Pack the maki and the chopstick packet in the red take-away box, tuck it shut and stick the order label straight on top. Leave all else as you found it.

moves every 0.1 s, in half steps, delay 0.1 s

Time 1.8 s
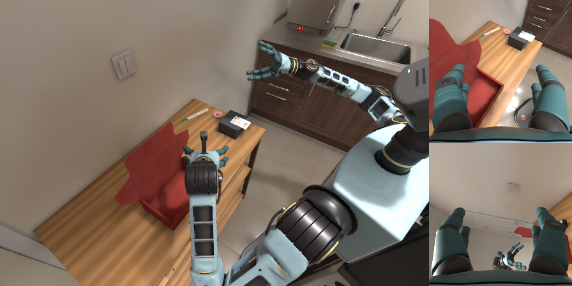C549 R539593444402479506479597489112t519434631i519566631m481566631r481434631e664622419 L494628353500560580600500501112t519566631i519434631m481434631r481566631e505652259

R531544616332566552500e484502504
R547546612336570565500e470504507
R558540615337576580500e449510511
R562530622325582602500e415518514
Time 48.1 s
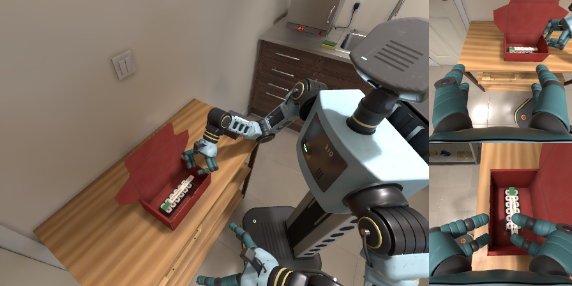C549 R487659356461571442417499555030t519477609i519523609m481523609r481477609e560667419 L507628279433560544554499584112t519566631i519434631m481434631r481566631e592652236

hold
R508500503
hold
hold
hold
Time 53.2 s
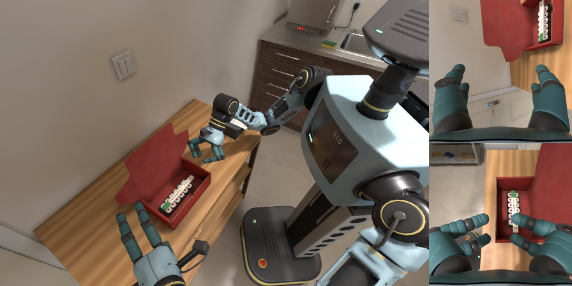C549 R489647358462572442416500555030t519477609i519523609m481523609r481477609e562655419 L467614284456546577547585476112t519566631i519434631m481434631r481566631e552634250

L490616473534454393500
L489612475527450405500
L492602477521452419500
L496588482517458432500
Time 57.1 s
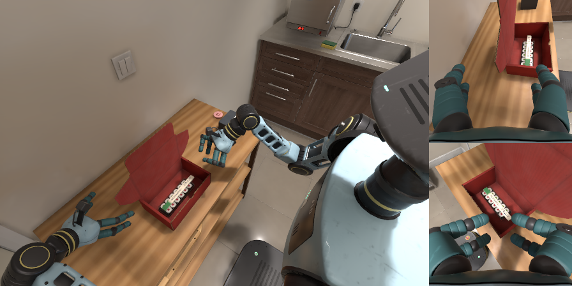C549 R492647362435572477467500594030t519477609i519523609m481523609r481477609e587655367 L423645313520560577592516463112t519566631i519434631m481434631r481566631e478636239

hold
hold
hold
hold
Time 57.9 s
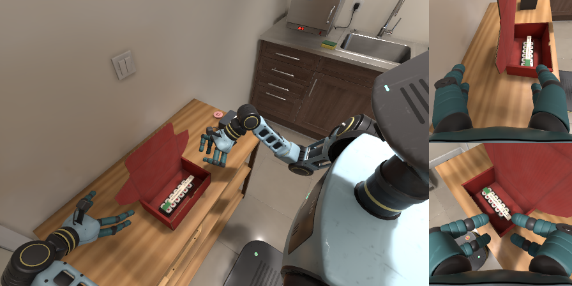C549 R492647362434572477467500594030t519477609i519523609m481523609r481477609e587655367 L424645313520560577592516463112t519566631i519434631m481434631r481566631e478636239

Rt500494508i500506508m500506508r500494508
Rt500481518i500520518m500520518r500480518
Rt500468520i500534520m500534520r500466520
Rt500465513i500535514m500535514r500465514
Ri500523506m500522506r500478506
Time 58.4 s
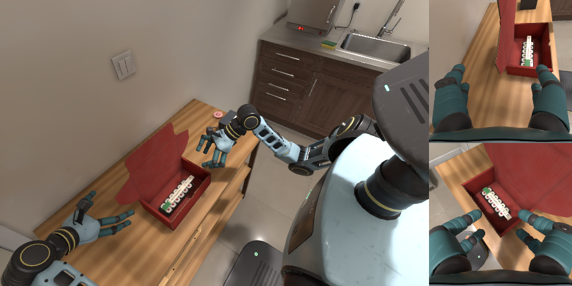C549 R492647362434572477467500594080t519451630i519547629m481548629r481452629e587655367 L424645313520560577592516463112t519566631i519434631m481434631r481566631e478636239

Ri500513501m500513501r500487501
hold
hold
R501492521501492504500t500507500i500493500m500493500r500507500 Lt500493500i500507500m500507500r500493500
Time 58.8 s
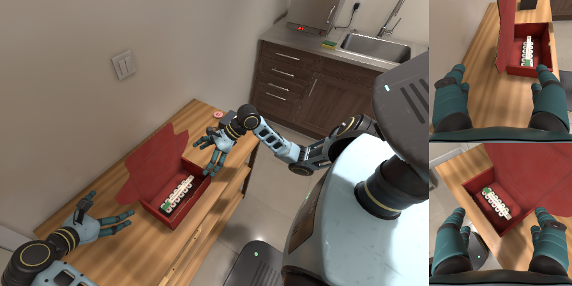C549 R492647362434572477467500594112t519434631i519565631m481566631r481434631e587655367 L424645313520560577592516463112t519566631i519434631m481434631r481566631e478636239

R501484547504484507500t500512500i500488500m500488500r500512500 Lt500488500i500512500m500512500r500488500
R498472581506474511500 Lt500489500i500512500m500512500r500488500
R494466605506468514500t500510499i500490499m500490499r500510499 Lt500489500i500511500m500511500r500489500
R486468622506462517500t500510499i500490499m500490499r500510499 Lt500489500i500511500m500511500r500489500
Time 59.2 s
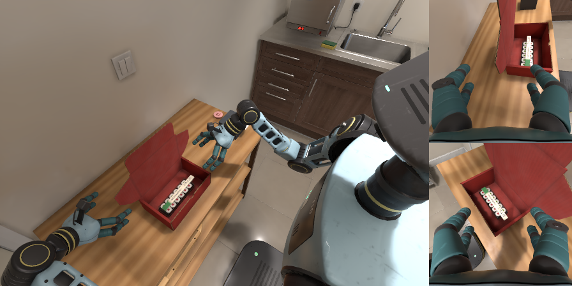C549 R492644369434570473458496591093t519446632i519555632m481555632r481445632e586652373 L424645312520560577592516463092t519554631i519446631m481446631r481554631e478636239

R477474627504460518500t500511500i500489500m500489500r500510500 Lt500489500i500511500m500511500r500489500
R467492623504460521500t500512500i500488500m500488500r500511500 Lt500489500i500511500m500511500r500489500
R460508616503462520500t500512500i500488500m500488500r500512500 Lt500489500i500511500m500511500r500489500
R462522595501468518500t500505500i500490500m500490500r500511500 Lt500496500i500510500m500510500r500491500
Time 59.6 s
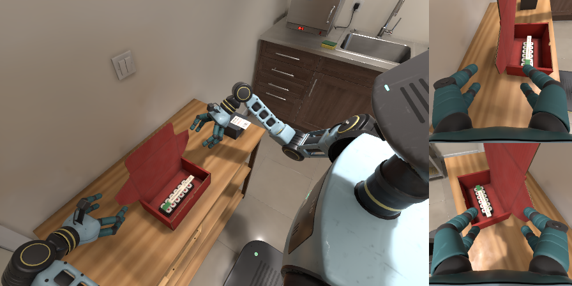C549 R488641389436564459439490579066t519460631i519542631m481542631r481457631e580644382 L424645313520560577592516463066t519540631i519458631m481458631r481542632e478636239

R467526572503476514500t500504500i500495500m500495500r500505500 Lt500496500i500504500m500504500r500496500
R479520541t500501500i500499500m500499500r500501500 Lt500499500
Rt500505499i500494499m500494499r500505499 Lt500493499i500507499m500507499r500492499
R499504504501500501500t500501500i500499500m500499500r500501500 Lt500499500i500501500m500501500r500499500
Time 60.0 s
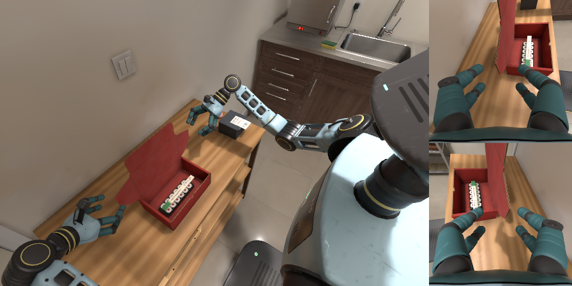C549 R482644400437560450430484570054t519465631i519535631m481536631r481464631e575639386 L424645313520560577592516463055t519535631i519464631m481464631r481536632e479636238

Rt500504499i500494499m500494499r500506499 Lt500495499i500509499m500509499r500492499
Rt500499500i500501500m500501500r500500501 Lt500502500i500499500m500499500r500501500
R501500499r500499500
Rr500498500 Lr500503500
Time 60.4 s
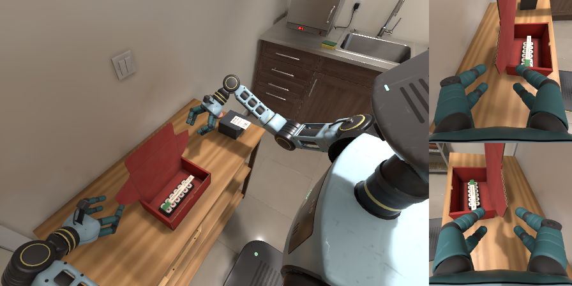C549 R482645401437560451430484570048t519468630i519532631m481532631r481467631e575639386 L424645313520560577592516463047t519532631i519469631m481469631r481531631e479636238

hold
R501500496
hold
hold
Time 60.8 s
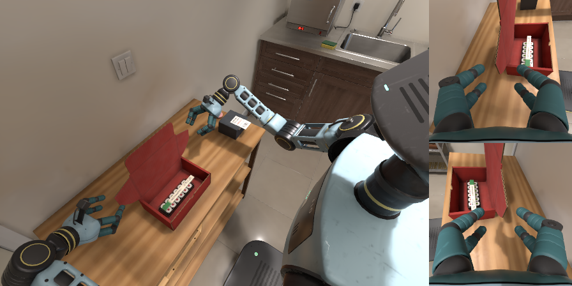C549 R482645400437560451430484570051t519466631i519533631m481534631r481466631e575640386 L424645313520560577592516463051t519534631i519467631m481467631r481534631e479636238

hold
R489512489t500505500i500495500m500495500r500505500 L508512514t500495500i500505500m500505500r500495500
R475524477501498501500 L517524531501498501500
R462538467t500505500i500495500m500495500r500505500 L520538548t500495500i500505500m500505500r500495500
R456544462t500504500i500495500m500495500r500505500 L521542555t500495500i500505500m500505500r500495500
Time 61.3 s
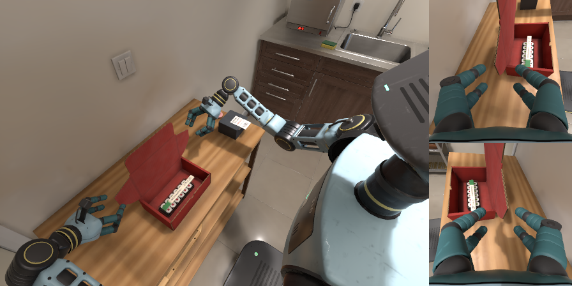C549 R480647398437560451430484570043t519471631i519530631m481530631r481469631e573640384 L425647315520560577592517464044t519530631i519470631m481470631r481530631e480638240

R458542463t500504500i500495500m500495500r500505500 L518542555t500495500i500505500m500505500r500495500
R463536466t500504500i500495500m500495500r500505500 L516536547t500495500i500505500m500505500r500495500
R477522477t500504500i500495500m500495500r500505500 L511524531t500495500i500505500m500505500r500495500
Rt500504500i500495500m500495500r500505500 Lt500495500i500505500m500505500r500495500
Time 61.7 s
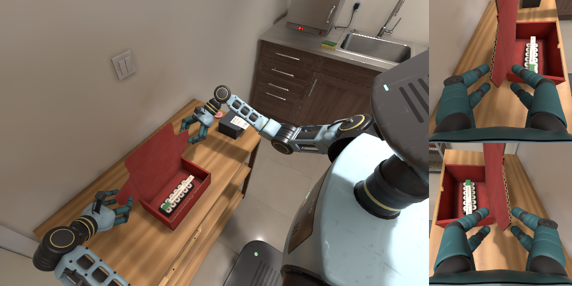C549 R473654393437560450430483569033t519475631i519525631m481525631r481475631e570641381 L428654324519560578592517464032t519524631i519475631m481475631r481525631e482639244

Rt500504500i500495500m500495500r500505500 Lt500495500i500505500m500505500r500495500
R501500499t500504500i500495500m500495500r500505500 Lt500495500i500505500m500505500r500495500
Rt500504500i500496500m500495500r500505500 L503498500t500495500i500505500m500505500r500495500
Rt500504500i500496500m500495500r500505500 Lt500495500i500505500m500505500r500495500
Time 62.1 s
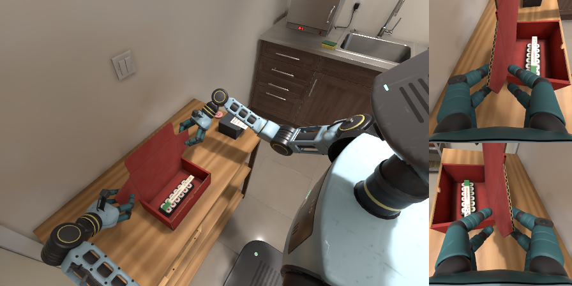C549 R472655392437560451430483569022t519480631i519519631m481519631r481480631e570641381 L428655325519560578592517464020t519518631i519481631m481481631r481519631e482640244

Rt500504500i500496500m500495500r500505500 Lt500495500i500505500m500505500r500495500
Rt500504500i500496500m500495500r500505500 Lt500495500i500505500m500505500r500495500
Rt500504500i500496500m500495500r500505500 Lt500495500i500505500m500505500r500495500
Rt500504500i500496500m500495500r500505500 Lt500495500i500505500m500505500r500495500
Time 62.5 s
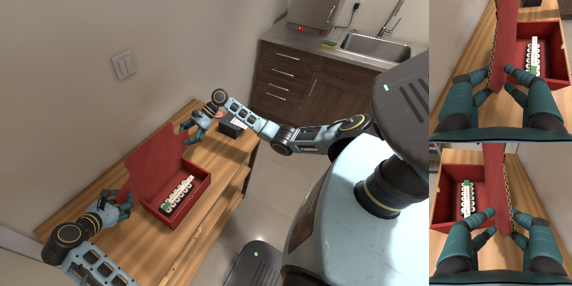C549 R471655392437560451430483569013t519485631i519514631m481514631r481486631e570641381 L428655325519560578592517464008t519512631i519487631m481487631r481513631e482640244

Rt500504500i500496500m500495500r500505500 Lt500495500i500505500m500505500r500495500
Rt500504500i500496500m500495500r500505500 Lt500495500i500505500m500505500r500495500
Rt500504500i500496500m500495500r500505500 Lt500499500i500501500m500505500r500495500
R504498499500502500500t500504500i500496500m500500499r500505500 L501498499500498500500t500496498i500506497m500506497r500495498
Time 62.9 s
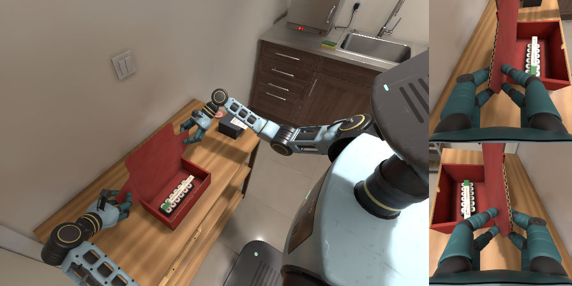C549 R472655392437560451430483569004t519490631i519510631m481509631r481491631e570641381 L428655325519560578592517464001t519507632i519491632m481491632r481508631e482640244

R506498497500510500500t500504500i500500501m500500499r500500499 L506500497500492500500t500488493i500518490m500518490r500484491
R510500493500520500500t500499500i500499499m500497499r500503499 L510500496500482500500t500481489i500528482m500527482r500474483
R514500489500530500500t500506496i500486493m500484493r500514493 L516500493500470500500t500480488i500530481m500530480r500472481
R517500483500540500500t500514492i500475486m500474486r500524487 L521498490500460500500t500481489m500529481
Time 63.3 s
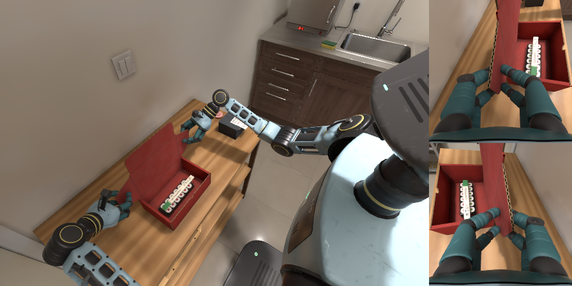C549 R472655392434560455434483574001t519492631i519510631m481509631r481492631e573644379 L429655325515560578594517469000t519506630i519492631m481493631r481506630e484642242

R518498482500544500500t500519489i500470481m500468480r500530480 L523498492500454500500
R517498480499548501500 L524498493500452500500
R516498482499548501500 L525498494501452499500
R514498480499548501500r500529481 L527498496501452499500
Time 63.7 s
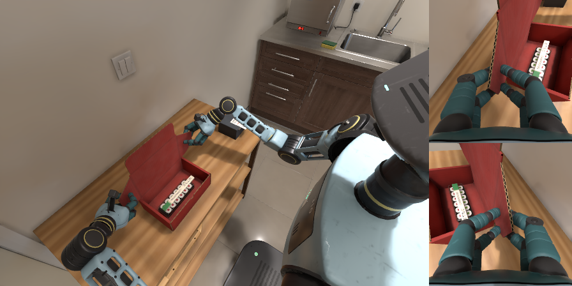C549 R474655389425560472454484587000t519494629i519507630m481507631r481494630e581651373 L432655324495560580598517493000t519505630i519493631m481493631r481506630e493649237

R513498479499548501500t500517491 L525498497500452500500
R513498476499548501500 L527498499500450500500
R511498475497548500500 L527498501500452497500
R509498472493548499500 L528498503501452493500
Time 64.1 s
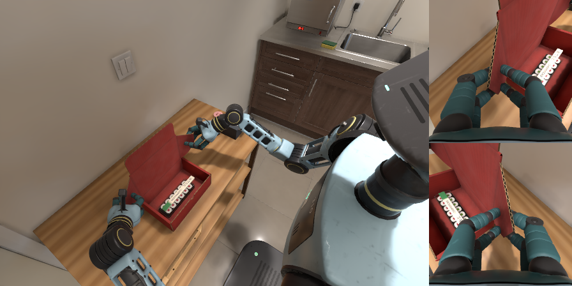C549 R476655387421560492479484596000t519494629i519507630m481508631r481495630e585655365 L435655324474560575597517519000t519505630i519493631m481493631r481506630e501654235

R506498472487546499500 L530498507504454487500
R504498470482544499500 L530498510507456482500
R503498469477542500500 L530498513509458480500
R500498466476542501500 L531498514510458479500
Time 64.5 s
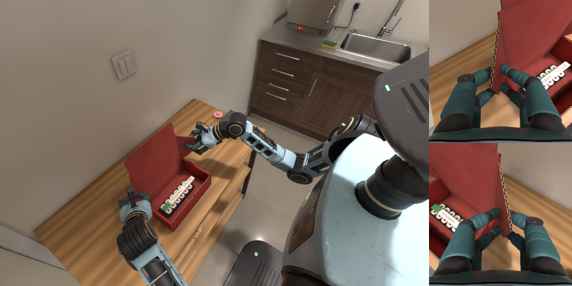C549 R477655383421561509504491600000t518493630i519506630m481508631r481495630e584658356 L439655324460561568590509544000t519506630i519493630m481493631r481506630e509657239

R499500465479542507500 L533500516516458482500
R497504463480540514500i500473482m500469479r500527482 L534504517521460487500
R501508462486538523500 L535508516527462496500
R503512463490534530500 L535512513528466503500
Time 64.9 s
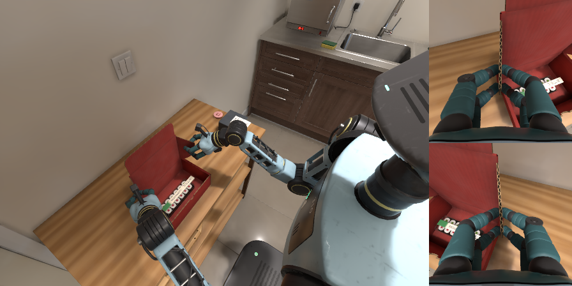C549 R477655378422560519527503596000t518493630i519506630m481507631r481494631e583660344 L443655326451560563577497563000t519506630i519493630m481493630r481506630e519660244

R507516465496528535500 L535516510531472511500
R510520467503522540500 L534520506534478517500
R514526472510516541500t500519489i500475484m500471481r500529481 L531526500534486525500i500527483r500473482
R516530476516510544500 L530530496532492533500
